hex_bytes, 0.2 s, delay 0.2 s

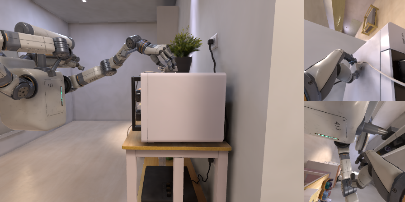R -365 -54 911, 39 37 84, -85 -20 49, 20, tips 16 22 106, 17 72 108, 7 43 74, -10 40 66, -22 39 59. L 76 -46 799, 61 79 5, -49 33 81, 24, tips 12 -26 124, 25 -64 126, 8 -66 127, -10 -43 56, -22 -42 51. Camera 1067, 0 12 99, 100 0 0

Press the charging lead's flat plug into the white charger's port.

800800800800800800C9D8008008008008008008008008008008008008008008007FD7FF7FC8008008009778108647F68017907F57FB79C7F08017FC814800800800
